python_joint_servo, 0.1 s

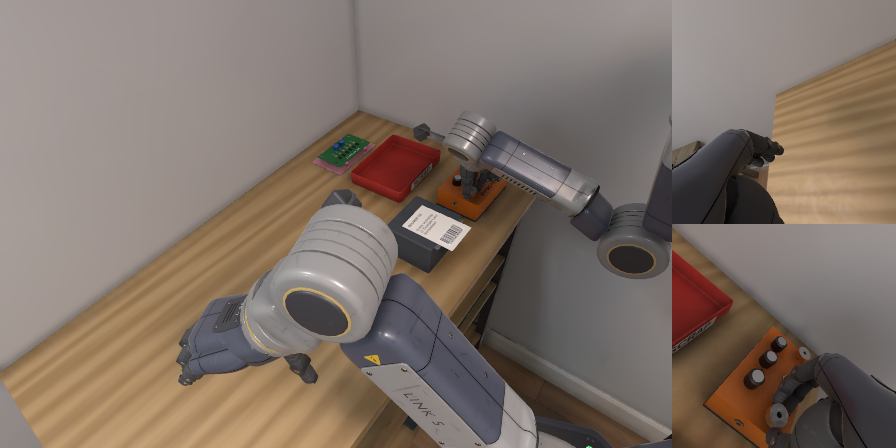R joints 18 6 -1 101 -39 -105 81, 338 -409 77, -1 0 -100, -33 -94 0, 23, tips 15 28 124, 23 67 125, 6 66 125, -10 42 56, -22 41 51. L joints -4 42 -3 99 -2 -104 6, 552 155 277, 0 0 -100, -100 0 0, 96, tips 15 12 123, 21 -106 124, 4 -106 125, -13 -107 122, -28 -104 102. Torso joints 697. Base. Camera 375 325 697, 26 -66 -71, -96 -28 -9
right.servo_j([0.316, 0.111, -0.016, 1.759, -0.672, -1.836, 1.416])
right.gripper.move(0.023)
right.move_thumb(0.015, 0.028, 0.124)
right.move_index(0.023, 0.067, 0.125)
right.move_middle(0.006, 0.066, 0.125)
right.move_ring(-0.010, 0.042, 0.056)
right.move_little(-0.022, 0.041, 0.051)
left.servo_j([-0.067, 0.728, -0.059, 1.729, -0.037, -1.814, 0.104])
left.gripper.move(0.096)
left.move_thumb(0.015, 0.012, 0.123)
left.move_index(0.021, -0.106, 0.124)
left.move_middle(0.004, -0.106, 0.125)
left.move_ring(-0.013, -0.107, 0.122)
left.move_little(-0.028, -0.104, 0.102)
torso.move(0.697)
base.move(0.000, 0.000, 0.000)

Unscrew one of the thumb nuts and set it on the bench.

right.servo_j([0.317, 0.112, -0.015, 1.758, -0.671, -1.836, 1.413])
right.gripper.move(0.025)
right.move_thumb(0.015, 0.027, 0.124)
right.move_middle(0.006, 0.068, 0.125)
right.move_ring(-0.010, 0.042, 0.061)
right.move_little(-0.021, 0.039, 0.056)
left.servo_j([-0.067, 0.729, -0.059, 1.728, -0.036, -1.813, 0.104])
